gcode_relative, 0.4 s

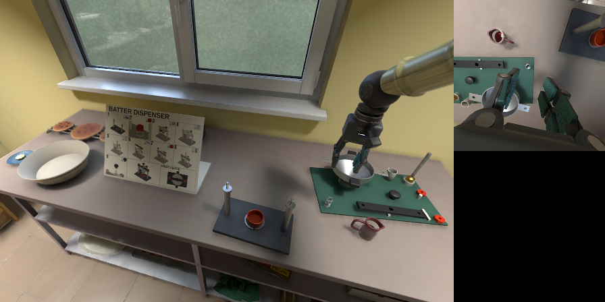R 716 -149 225, 0 1 -100, 6 100 1, 48. Base. Camera 131 28 663, 73 26 -63, 34 -94 0

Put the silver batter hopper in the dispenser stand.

G91 G1 X43.3 Y-60.9 Z-53.6 A0.1 B0.2 C1.5 S47.9
